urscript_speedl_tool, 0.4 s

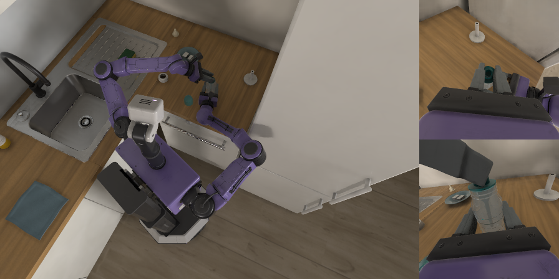R 26 1141 801, 15 14 98, 99 0 -15, 55. L 23 1061 796, 79 60 11, 14 0 -99, 22. Base. Camera 2112, 1 92 39, 100 -2 0

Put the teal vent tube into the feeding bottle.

speedl(in_tool([0.000, 0.000, 0.000, 0.00, 0.00, 0.00]), a=5) # right
rq_move(119) # right
speedl(in_tool([0.000, -0.001, 0.002, -0.01, 0.02, -0.01]), a=5) # left
rq_move(132) # left
set_base([0.000, 0.000, 0.000])
